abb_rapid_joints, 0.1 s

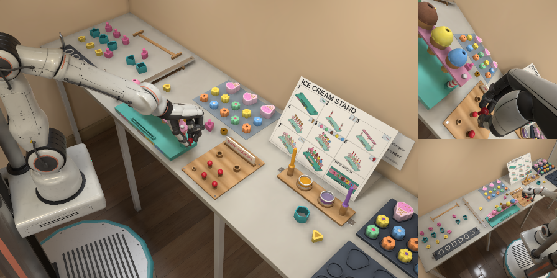R joints 11 -9 135 33 20 -80, 537 -49 160, 13 -25 -96, 90 44 1, 12, tips 21 48 177, 34 81 179, 9 82 178, -14 59 84, -31 57 77. Torso joints 482. Base. Camera 152 -1036 1204, 30 64 -70, 90 -43 0
MoveAbsJ [10.7,-8.9,135.5,32.9,20.1,-79.9], vmax, fine, tool0;
g_MoveTo 12.5;
Set_thumb [21.0,47.7,177.0];
Set_index [34.2,81.0,178.7];
Set_middle [9.2,81.9,177.6];
Set_ring [-14.0,59.4,84.2];
Set_little [-30.8,57.4,76.5];
Set_torso [482.4];
Set_base [0.0,0.0,0.0];

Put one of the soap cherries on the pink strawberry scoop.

MoveAbsJ [5.9,-14.3,134.3,14.4,23.9,-59.4], vmax, fine, tool0;
g_MoveTo 0.0;
Set_thumb [22.4,54.5,175.3];
Set_index [32.8,74.9,176.7];
Set_middle [9.1,80.8,177.4];
Set_ring [-14.1,59.7,84.0];
Set_little [-30.3,57.3,76.5];
Set_base [0.0,-0.1,0.0];
